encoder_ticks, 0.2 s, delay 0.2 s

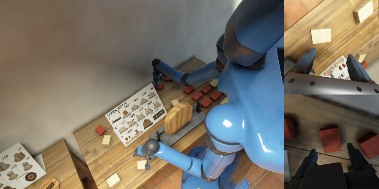R joints 29 35 60 0 -94 -20, 565 -487 74, 0 0 -100, -16 -99 0, 78. L joints 0 -6 127 0 -96 -80, 467 216 151, 42 0 -91, 89 17 42, 78. Torso joints 723. Base. Camera 156 551 1194, 34 -58 -74, -93 -34 -16
2380,2443,2726,2047,975,1821,78,2050,1982,3487,2052,959,1135,78,723,0,0,2048

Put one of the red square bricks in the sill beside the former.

2379,2446,2677,2047,1020,1828,78,2050,1982,3487,2052,959,1135,78,723,0,0,2048
